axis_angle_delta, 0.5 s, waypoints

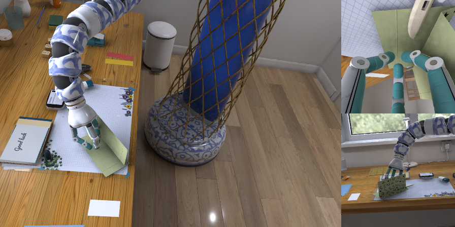R 892 141 788, -4 51 -86, -79 52 34, 14, tips 0 -15 147, 13 7 147, -12 8 146. Camera 1242 620 1583, -60 -37 -71, -67 72 19

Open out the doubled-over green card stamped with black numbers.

position: -1.3 0.2 -1.6; rotation: 0.05 0.99 -0.13 0.3; gripper: 1.4; thumb: 0.0 0.0 0.0; index: 0.0 0.0 0.0; middle: 0.0 0.0 0.0
